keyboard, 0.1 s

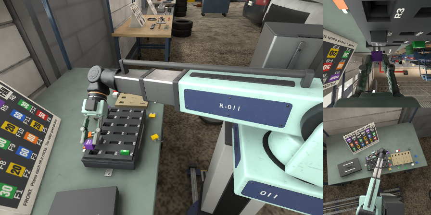R -238 424 365, -6 59 -81, 100 3 -6, 27. Base. Camera 537, 0 62 79, 100 0 0

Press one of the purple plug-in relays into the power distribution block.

> x8
